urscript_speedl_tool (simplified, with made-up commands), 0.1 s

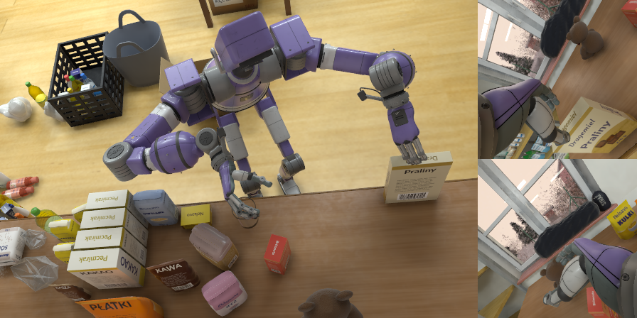R -139 976 506, 89 24 -39, -40 0 -92, 71, tips 15 5 125, 21 90 126, 4 92 125, -12 92 122. L 272 1026 634, 43 89 -15, 11 12 99, 59, tips 15 -10 125, 21 -84 125, 4 -83 125, -13 -84 121. Camera 1303, -17 83 54, 98 20 0

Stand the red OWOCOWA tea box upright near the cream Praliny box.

right: speedl(in_tool([-0.056, 0.045, 0.039, 0.34, -0.32, -0.52]), a=5)
right: rq_move(74)
right: set_thumb([0.000, 0.000, 0.000])
right: set_index([0.000, 0.000, 0.000])
right: set_middle([0.000, 0.000, 0.000])
right: set_ring([0.000, 0.000, 0.000])
left: speedl(in_tool([-0.076, 0.125, -0.093, 0.00, 0.00, 0.00]), a=5)
left: rq_move(98)
left: set_thumb([0.000, 0.000, 0.000])
left: set_index([0.000, 0.000, 0.000])
left: set_middle([0.000, 0.000, 0.000])
left: set_ring([0.000, 0.000, 0.000])
